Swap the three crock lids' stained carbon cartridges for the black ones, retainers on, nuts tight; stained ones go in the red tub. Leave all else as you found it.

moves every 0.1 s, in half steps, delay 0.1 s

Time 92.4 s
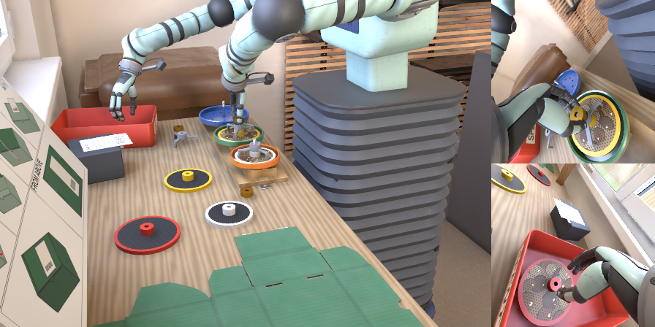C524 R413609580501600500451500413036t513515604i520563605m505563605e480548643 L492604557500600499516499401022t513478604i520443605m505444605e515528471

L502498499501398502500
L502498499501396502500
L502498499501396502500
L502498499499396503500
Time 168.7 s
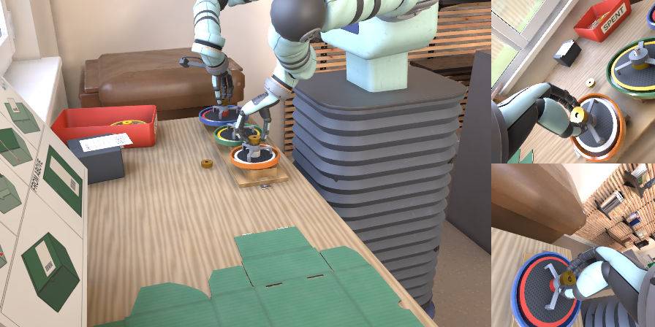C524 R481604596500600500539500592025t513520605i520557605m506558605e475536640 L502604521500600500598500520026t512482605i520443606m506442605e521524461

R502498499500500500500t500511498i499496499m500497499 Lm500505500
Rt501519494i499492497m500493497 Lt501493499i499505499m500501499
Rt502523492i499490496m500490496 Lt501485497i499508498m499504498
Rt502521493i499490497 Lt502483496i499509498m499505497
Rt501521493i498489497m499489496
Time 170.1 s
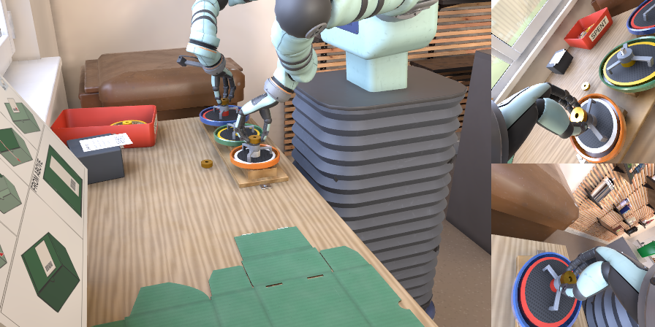C524 R481604596500600500560500580022t513522604i520556605m505557605e475536642 L502604522500600500600500495023t513481604i520445605m505445605e523522458

R502498499500594500500 L502498499500594500500t501483496i498510498m500506498
R502496499500594500500 L500496500502594499500t500481495i498511497m500507497
R502496499498594501500 L500498500502594499500t500479494i498512496m500508497e495440515
R502498499499594503500 L502498499500594500500
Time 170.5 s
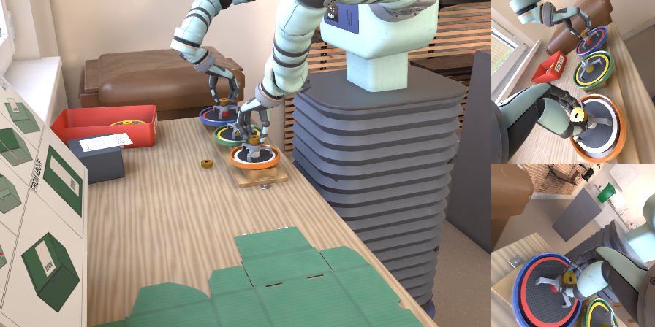C524 R481604596500600501598499521022t513522604i520556605m505557605e479536651 L502604522499600501573501431022t513481604i520446606m505446604e529510453

R500498500500594500500 L502496499499596498500
R500496500500594500500 L499498498499596498500
R502496499498592501500 L499498498500594500500
R502498499498592501500 L499498498500594500500
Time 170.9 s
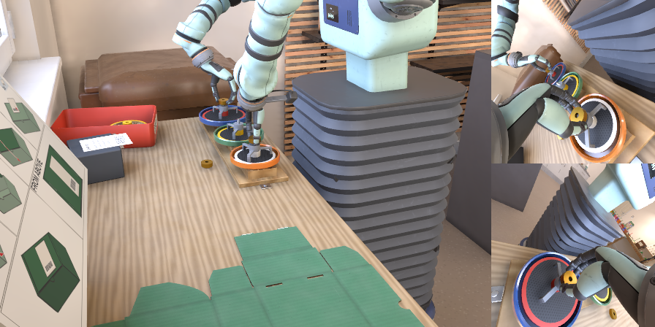C524 R481604596500600501587500450022t513522604i520556605m505558605e487536664 L503604522500600500507500400022t513480604i521446605m505445605e524501460

R502498499500594500500 L499498498498594501500
R500498500501594502500 L498498501498594501500
R500498500501594502500 L498498501500594500500
R501498502501594502500 L498498501500592500500
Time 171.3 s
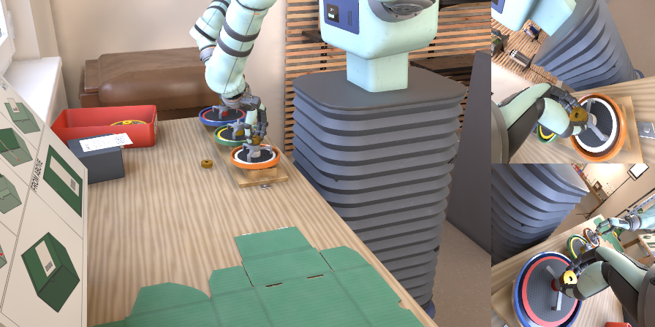C524 R481604596500600501531501405022t513522604i520556605m505558605e497531677 L503604522500600500439500421022t513480604i521445605m505445605e516502471

R503500501501588502500 L498498501498590501500
R502500499498584501500e536526523 L498498501498586501500
R500498500498574501500 L498498501500574500500
R500498500499560503500t501518494i499490497m500491497 L499498503501560502500t500483495i498511497m500508497
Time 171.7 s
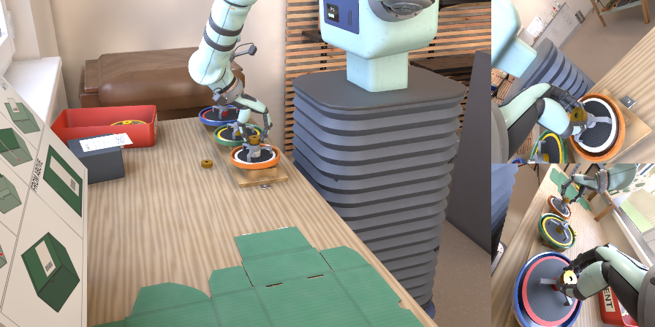C524 R481604596501600500466501406022t513522604i520556605m505558605e504530683 L503604521501600500403501476022t512479604i521445605m505445605e510503485

R499498498501538502500t500508498i499496499m500496499 L499500503499538503500t500493499i499505499m500503499
R500496500501518502500t500499500i499500500m500501500 L499498503498516501500t500501500i500499500m500499500
R500498500501502502500t500499500i500501500 L500498500500500500500i500499500m500499500
R500498500501490502500t500498500i500502500m500502500 L500500500501490502500t500502500i500499500m500499500
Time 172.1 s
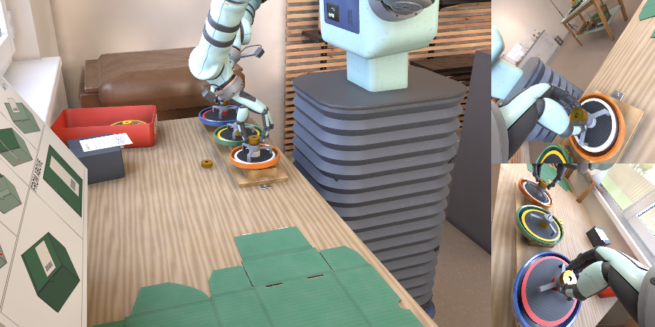C524 R481604596500600500444500417025t513521604i520557605m505559605e508537684 L502604521501600500400501499025t513481604i521443606m505443605e508503492

R502498499502472499500t500498500i500502500m500502500 L501500502501474502500t500502500i500499500m500498500
R504498499502456499500t499496500i500504500m500505500 L500498500500456500500t500505500i499496500m500496500
R504498499502436499500t499495500i500506500m500505500 L502498499500436500500i499492499m500494500e513502455
R502498499502420499500i500504500m500503500 L502498499501422502500i498493499m500494500
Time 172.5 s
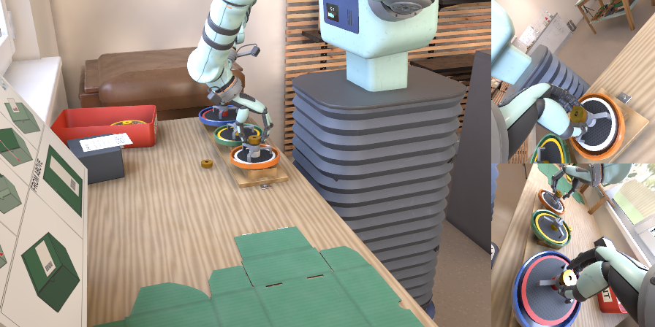C524 R481604596500600501468501405031t513518604i520561606m505562605e506532683 L502604522500600500404500474031t512484604i521440606m505439605e509503488

R500496500500412500500 L504498499501412502500i499496499m500497500
R501496497499406498500t500499500m501500500 L504496499502404499500i499500500
R505494496499400498500 L504496500502400499500i500501500m500501500
R505494496499396498500 L503498501500400500500
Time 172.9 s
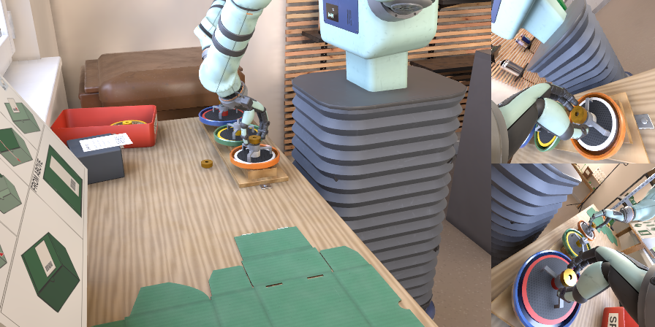C524 R481604596500600501535501406037t513515604i520564606m505564605e498529678 L502604522500600500444500417038t512486604i520435605m505435605e515502473

R503496497499396498500 L502498499500400500500
R502496499500398500500 L504498499501400502500
R502496499502398499500e448512430 L504496499501400502500
R504498499502398499500 L502496499502398499500
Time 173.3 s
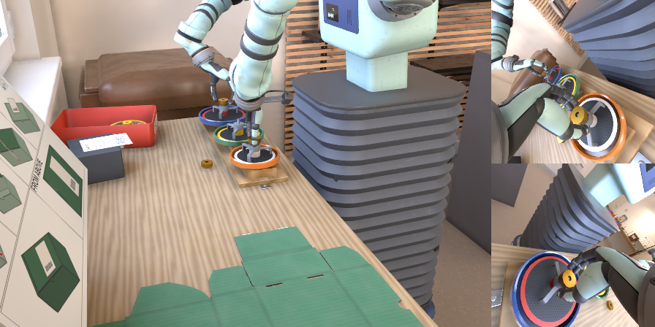C524 R481604596500600499591500458037t513515604i520564606m506564605e488535667 L502604522500600500518500402038t512486604i520435605m505436605e523501462

R504498499503398501500 L502498499500400500500
R502496499503396501500 L504498500499400503500
R503498501503396501500e468490431 L504498500501400502500
R503498501501398502500 L503498501501400502500e489570504
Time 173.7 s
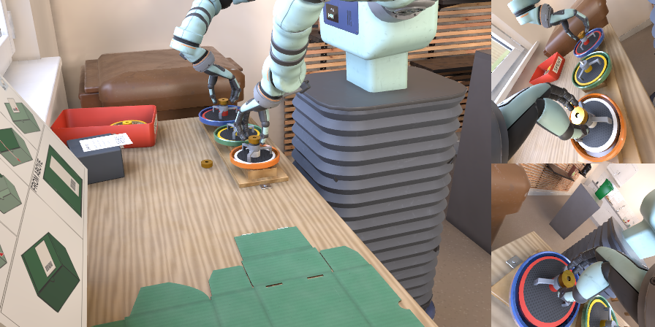C524 R481604596501600499597499525037t513515604i520564606m506564605e479536652 L502604522500600500576500435038t512486604i520435605m505436605e528508454

R500496500501404502500t500505500i500494500m500495500 L501498502498406501500t500495500i500505500m500505500
R500498500503416501500 L501498504498418501500e471558530
R500498500503438501500t500505500i500494500m500495500 L501496504499438503500m500505500
R503498501500462500500t500504500i500494500m500495500 L501498504499462503500t500496500i500505500m500505500
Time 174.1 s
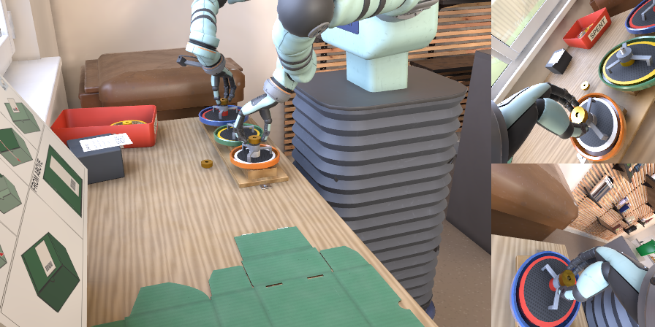C524 R481604596500600500555500583030t513517605i520560606m506561605e475534641 L502604521501600500600499501031t512483604i520439605m505439605e524522457

R503496501500482500500t500504500i500496500m500495500 L501498504501482502500t500501500m500505500
R502498499501494502500t500499500i500499500m500495500 L501496502500494500500i500504500m500505500
R502498499t500504499i499496499m500499499 L501498502i500505500m500501500
R502498499500500500500t501513497i499491498m499495498
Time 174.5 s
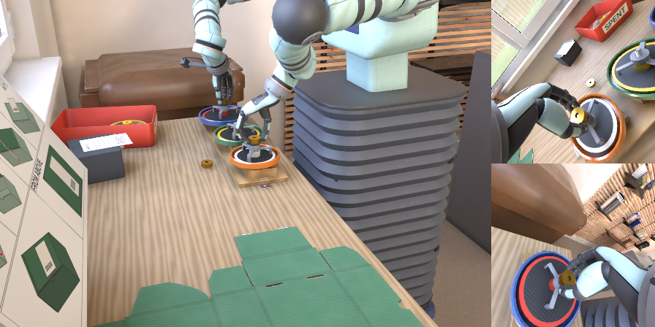C524 R481604596500600500539500592025t513519605i521557606m506557606e474534640 L502604521500600500598500520027t512483604i520443605m505444606e522526460

Rt502521494i498488496m499492496 Lt501499500i500501500m500502499
Rt502519495 Lt501490499i499503499m500506498
Ri498488496m500492497 Lt502484497i499506498m500509497
Lt501486497m500507497
R502496499500504500500 L503498501501504502500t501485496i499507498m500508497
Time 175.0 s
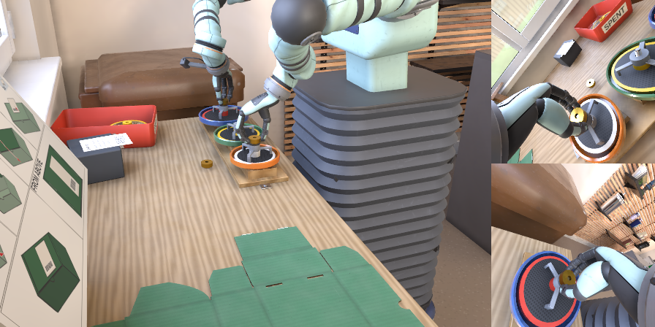C524 R481604596500600500539500592023t512521604i520556605m505556605e474535640 L502604522500600500598499520023t513481604i520445605m505445605e522526460

R502496499500522500500 L503498501501522502500e507484489
R502496499500544500500 L502496499500544500500
R501496502500568500500 L502496499500568500500
R501496502500586500500t503516496i499489498m500493498 L502498499500586500500t500485496m499509497e529444470
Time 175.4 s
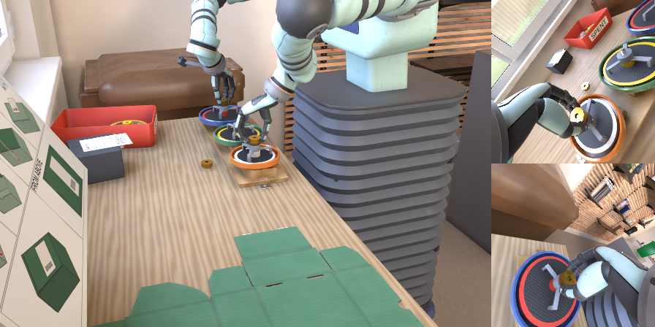C524 R481604596500600500554499584023t512521604i520556605m505556605e475534641 L502604522500600500600500502023t513481604i520445605m506445605e524523458

R502496499500594500500 L502498499500594500500t500483495i499508497m499510496
R503498501501596502500t503519494i498489497m499492497 L503496501500594500500t500481495i499509497e511440496
R501498502501594502500t504521494i497487496m499490497 L502496499500594500500t500480494i499510497m500511496
R501498502498594501500t504522493 L499498498500596500500i499509497
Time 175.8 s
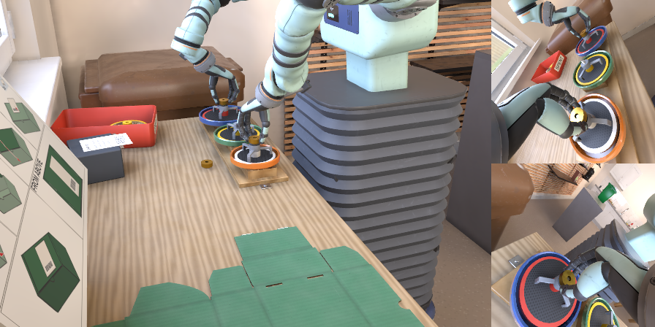C524 R481604596500600501595500530023t512521604i521556606m506556605e478534650 L502604522500600500579500438023t513481604i520446605m505445605e528510453

R503498501498596501500 L499496498500596500500
R501498502500594500500 L500496500500594500500
R501498502500594500500 L499498498500594500500e464488547
R503498501498596501500 L499498498500596500500
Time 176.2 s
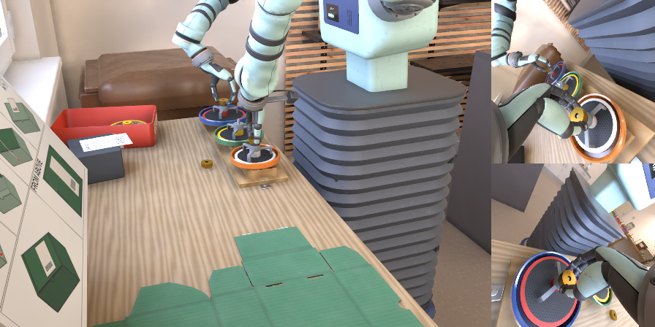C524 R481604596500600501587500451022t512521604i520556606m505556605e485533663 L503604522499600500508500400022t513481604i520446605m506445605e524501460

R503498501498596501500 L499498498499596498500
R503498501501594502500 L497498499498594501500
R503498501501594502500e535464536 L498498501498594501500
R503498501501594502500 L498498501500594500500
